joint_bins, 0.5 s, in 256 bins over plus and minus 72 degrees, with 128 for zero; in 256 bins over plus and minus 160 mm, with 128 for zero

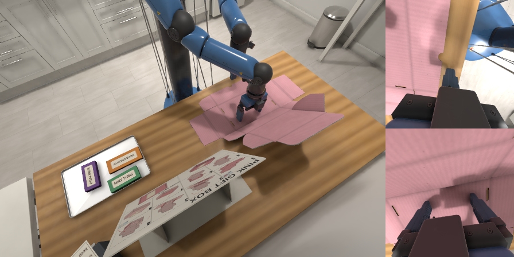R joints -32 29 51 -2 -77 34, 526 55 16, 6 0 -100, -3 -100 0, 94. L joints -22 -16 109 0 -93 -69, 315 117 29, 0 0 -100, -100 3 0, 0. Torso joints 785. Base. Camera 811 -344 692, -45 19 -87, 49 87 -6

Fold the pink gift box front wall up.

128 128 128 128 128 128 255 129 131 120 128 133 129 0 128 128 128 128
